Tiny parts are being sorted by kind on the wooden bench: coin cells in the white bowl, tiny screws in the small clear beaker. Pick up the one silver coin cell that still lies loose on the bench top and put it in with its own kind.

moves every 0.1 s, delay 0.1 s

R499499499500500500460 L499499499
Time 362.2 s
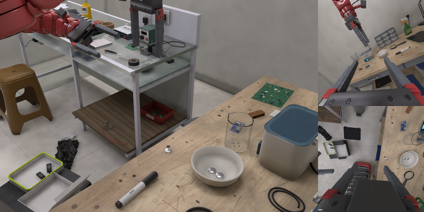C533 R493586451500600500570500428080e470517406 L463592476577507436440544433080e370577491

R504499500502500501460
R510500501506500504460
R520502502510501507500
R528504502515501510500 L499498498
R534507500519501511460e537521475 Le501500501
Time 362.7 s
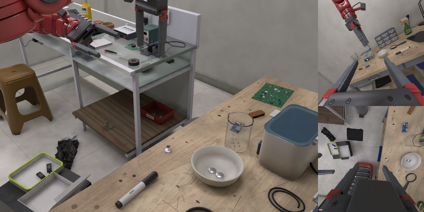C533 R496586451496600506569507428065e473518405 L463592476577507436440544433080e370577491

R536510496522501511500e537528468 Le501500501
R536514491523502509500
R533519485524503507500
R531530481524505503500
R530541477522507498500
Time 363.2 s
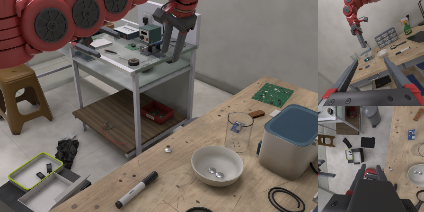C533 R509591449484593533565535433032e485529393 L463592476577507436440543433080e370577491

R527552477518509492500
R523560479511511487500
R515559483505512485500
R509551485500512484500
R502544486497511484500
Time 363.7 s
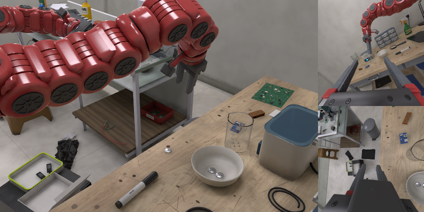C533 R519612441499586550562540433032e479557381 L463592476577507436440544433080e370577491

R496536483495511485500
R488532479493511486500
R481532474491510488500
R474532468490510488500 L499499499
R468532463488509488500e432529534
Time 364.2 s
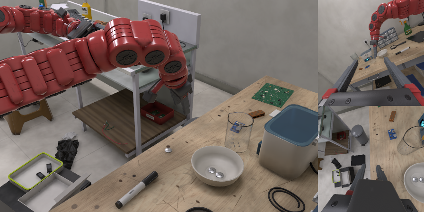C533 R517625435521587544558525423032e456570396 L463592476577507436440543433080e370577491

R465531460488509487500e432538524
R468530461488508487500e439544512 Le501501500
R477524467489507488500e450539503
R485519476491505490500
R493511486494503493500 L499499498
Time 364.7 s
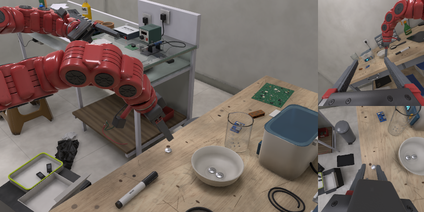C533 R505637421538588529551506414032e432583404 L463592476577507436440544433080e370577491

R497506494
hold
R499500499499500499500
hold
hold
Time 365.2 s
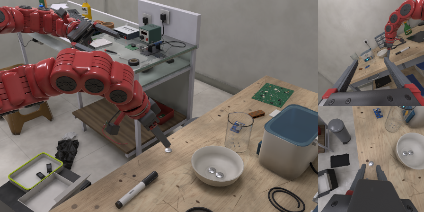C533 R504640419542587525550500413032e426587403 L463592476577507436440543433080e370577491

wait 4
R499498498
hold
hold
hold
R500498499
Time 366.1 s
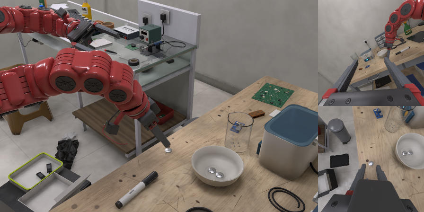C533 R504640419542587524550500413032e426588404 L463592476577507436440543433080e370577491

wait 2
R503506501
R506512503
R509518504
R511520505
R510519504
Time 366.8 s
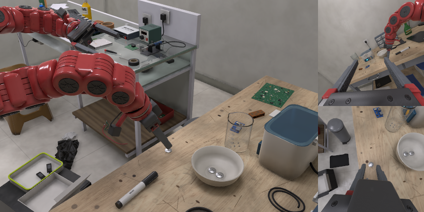C533 R506642419542587524550500413032e427589403 L463592476577507436440544433080e370577491

R508516503501500500500
R505511502
R503506501
hold
R500500500
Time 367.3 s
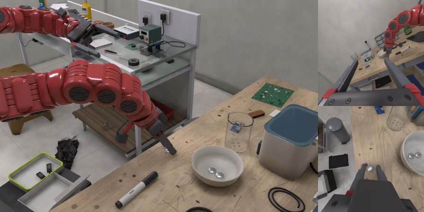C533 R509648421542587525550500413032e430592402 L463592476577507436440544433080e370577491

hold
R500499500500500500468
R500499499
hold
hold
R499499499
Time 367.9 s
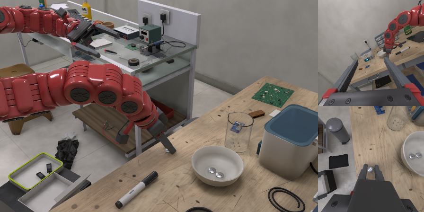C533 R509649421542587525550500413019e430592401 L463592476577507436440543433080e370577491

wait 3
R500492499
R501484498
R505472495500501500500
R509462490500503499500
R517457481500505499500
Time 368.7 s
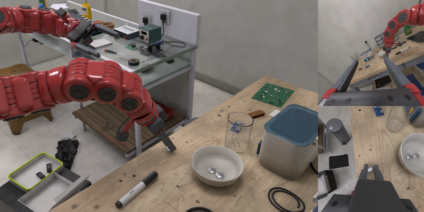C533 R509645421542587525550500413018e431590402 L463592476577507436440543433080e370577491

R526457473500506499500
R536464463501508499500e536482489
R542476457501508499500
R545488452501509499500
R547495452501508499500
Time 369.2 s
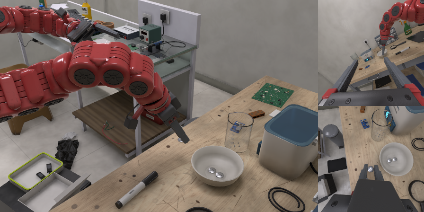C533 R519632411545587521543500410018e440584400 L463592476577507436440543433080e370577491

R542502456500507499500
R534508463500505499500
R523511473500504499500
R513511484
R506508492
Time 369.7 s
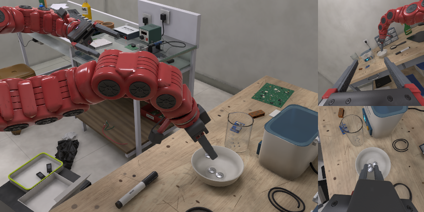C533 R534632395548586518535500406018e453584389 L463592476577507436440543433080e370577491

hold
hold
hold
hold
R500509499
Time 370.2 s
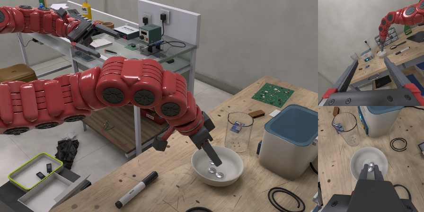C533 R536635393548586517534500406018e454586387 L463592476577507436440543433080e370577491

R500519498
R500527498
R499528498
R498523499
R498516499
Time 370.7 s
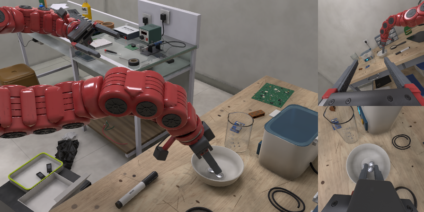C533 R536642393548586517534500406018e454589385 L463592476577507436440543433080e370577491

hold
hold
hold
R499500500
hold
hold
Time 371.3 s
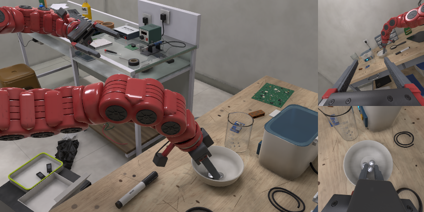C533 R536646393548586517534500406018e453591384 L463592476577507436440543433080e370577491

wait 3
R499498500
hold
hold
R499499500500500500510
R499499500500500500507
hold
hold
R499495499
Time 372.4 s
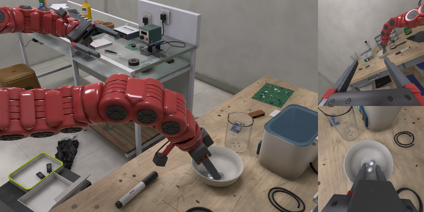C533 R536646393548586517534500406028e453591384 L463592476577507436440543433080e370577491

R498487499
R496474498
R493458497e500479511
R488446494500500500540
R482440494500500501540
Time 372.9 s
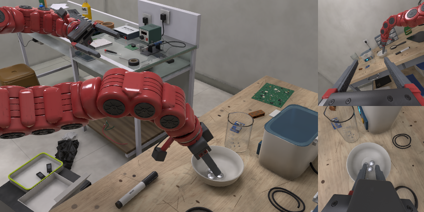C533 R535640393548586517534500406025e453589386 L463592476577507436440543433080e370577491

R479442491500500501540
R479449493500500501540e497475513
R482463494500500501531e497479511
R489476496
hold
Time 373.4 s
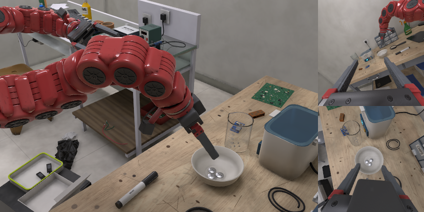C533 R528620391548586517534500406066e451579391 L463592476577507436440544433080e370577491

hold
hold
hold
hold
hold
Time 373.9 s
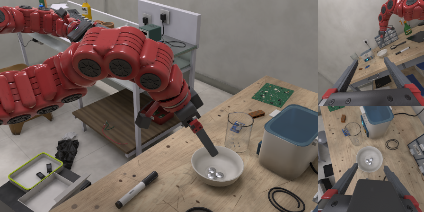C533 R527618390548586517534500406080e451577392 L463592476577507436440543433080e370577491

hold
hold
hold
hold
hold
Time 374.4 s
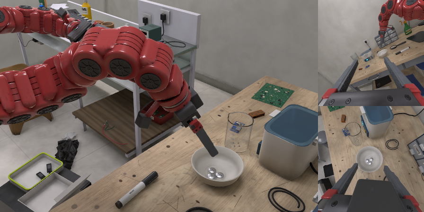C533 R527618390548586517534500406080e451577392 L463592476577507436440543433080e370577491

done
